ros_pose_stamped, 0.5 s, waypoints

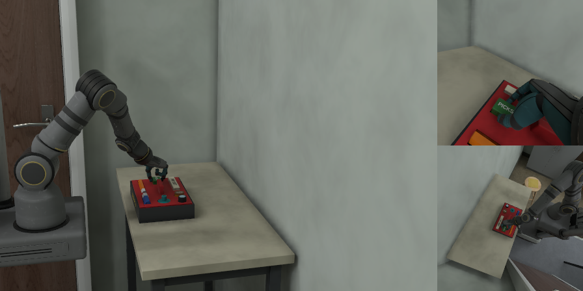R 424 311 64, -2 40 -92, 100 -1 -3, 13, tips 13 21 104, 13 57 106, 5 38 53. Base. Camera 176 -1486 703, 24 93 -28, 97 -25 1
pose: {position: {x: 0.4237, y: 0.3109, z: 0.0638}, orientation: {x: -0.696, y: -0.688, z: -0.134, w: 0.154}}
gripper: {position: 0.0135}
thumb: {thumb_x: 0.0129, thumb_y: 0.0214, thumb_z: 0.1044}
index: {index_x: 0.0131, index_y: 0.0570, index_z: 0.1056}
middle: {middle_x: 0.0054, middle_y: 0.0381, middle_z: 0.0526}
base: {forward: 0.0000, left: 0.0000, turn_left: 0.000}

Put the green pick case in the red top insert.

pose: {position: {x: 0.4231, y: 0.3108, z: 0.0639}, orientation: {x: -0.697, y: -0.688, z: -0.130, w: 0.154}}
gripper: {position: 0.0162}
thumb: {thumb_x: 0.0129, thumb_y: 0.0201, thumb_z: 0.1044}
index: {index_x: 0.0131, index_y: 0.0585, index_z: 0.1055}
middle: {middle_x: 0.0054, middle_y: 0.0376, middle_z: 0.0533}
